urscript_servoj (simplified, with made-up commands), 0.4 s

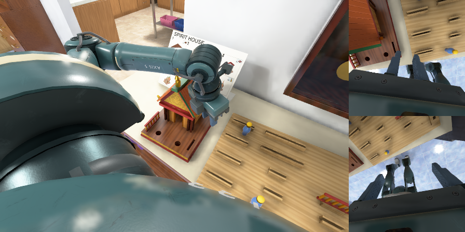R joints 126 44 -98 110 -60 97 -114, 383 -167 454, 0 0 -100, 0 -100 0, 110. L joints 58 66 -63 133 -113 88 53, 381 237 244, 26 -5 -97, -16 -99 0, 28. Torso joints 464. Base. Head 49 49. Camera 82 58 630, 44 50 -75, 75 -66 0
right: servoj([2.1927, 0.7660, -1.7155, 1.9134, -1.0533, 1.6945, -1.9942])
right: rq_move(0)
left: servoj([1.0156, 1.1515, -1.0917, 2.3222, -1.9641, 1.5304, 0.9334])
left: rq_move(190)
set_torso([0.464])
set_base([0.000, 0.000, 0.0000])
set_head([0.8507, 0.8484])

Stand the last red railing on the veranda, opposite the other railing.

right: servoj([2.1939, 0.7637, -1.7153, 1.9138, -1.0524, 1.6955, -1.9918])
left: servoj([1.0146, 1.1555, -1.0911, 2.3250, -1.9646, 1.5273, 0.9334])
set_base([-0.001, -0.011, -0.0726])
